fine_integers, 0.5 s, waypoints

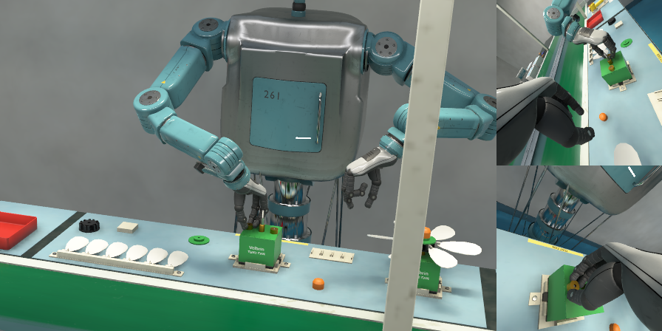R 371 -36 101, 0 0 -100, -82 57 0, 11, tips 14 33 123, 24 59 125, 6 59 124. L 407 231 204, 1 0 -100, -47 88 0, 16, tips 15 -25 124, 16 -68 125, 7 -44 74. Base. Camera 2046 339 810, -93 -21 -31, -24 97 5
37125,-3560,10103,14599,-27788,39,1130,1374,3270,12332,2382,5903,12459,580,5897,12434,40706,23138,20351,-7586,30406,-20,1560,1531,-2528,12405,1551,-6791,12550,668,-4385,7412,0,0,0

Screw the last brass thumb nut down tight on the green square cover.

37050,-3623,10233,25105,-18852,44,1486,1365,3103,12345,2385,6052,12461,579,6144,12451,40690,23153,20347,-7586,30407,-23,1495,1516,-2542,12405,1547,-6768,12549,665,-4400,7418,0,1,0
